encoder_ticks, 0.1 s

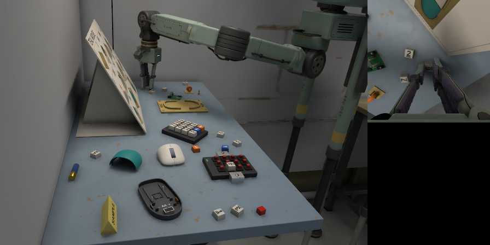R joints -27 102 89 79 78 93 -106, 800 -138 26, 0 0 -100, 80 -60 0, 16. Torso joints 574. Base. Camera 843 1054 396, -15 -90 -41, -99 13 7
1743,3208,3065,2951,2938,3105,846,16,574,0,0,2048

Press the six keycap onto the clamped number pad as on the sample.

1740,3221,3054,2949,2929,3113,847,8,574,0,0,2048
